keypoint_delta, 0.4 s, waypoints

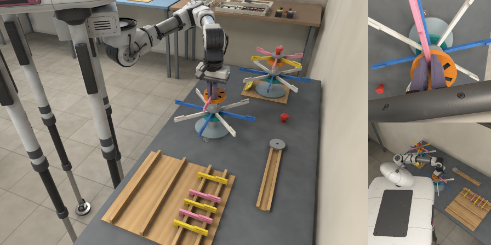R 101 551 885, 3 100 7, -92 0 39, 7. Base. Camera 1538, 0 61 79, 100 1 0

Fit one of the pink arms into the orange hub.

R500500500512500495488500505 B500500500
